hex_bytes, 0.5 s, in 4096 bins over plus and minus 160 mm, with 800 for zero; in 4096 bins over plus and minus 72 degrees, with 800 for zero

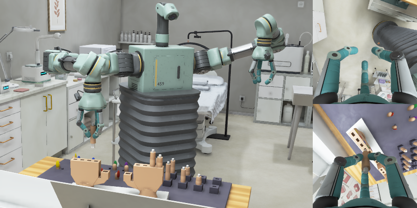R -206 410 1342, 0 100 1, 97 0 26, 12, tips 0 -13 146, 14 8 146, -11 6 146. L 462 265 1738, 0 100 0, -89 0 -46, 39, tips 0 27 147, 24 -14 147, -24 -14 147. Base. Camera 653, 1 22 98, 100 -4 0

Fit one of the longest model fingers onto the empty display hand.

7F57CB8BC7FD7FC800FF2800800800800800800800800800800800800800800800B8C800800800800800800800800800800800800
